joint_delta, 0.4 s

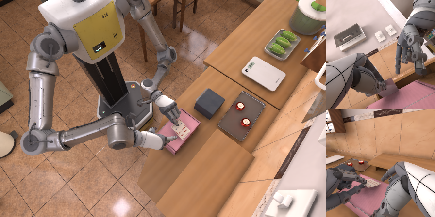R joints 39 55 -40 117 60 -47 58, 645 -130 119, -7 62 -78, 97 23 9, 62, tips 10 -2 134, 16 104 136, 7 47 80, -11 43 72. L joints 31 13 -58 99 -55 -63 85, 650 -57 111, 82 -15 -55, -55 -2 -83, 0, tips 18 -46 134, 19 -58 136, 7 -48 68, -11 -46 60. Torso joints 738. Base. Camera 806 -311 896, -29 31 -90, 74 67 -1

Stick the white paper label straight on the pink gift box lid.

R486419458493357489527499t501501500i500500500m500500500r500500500 L487503485488476501527500t501491496i501511496m500500500r500501500 B500500500
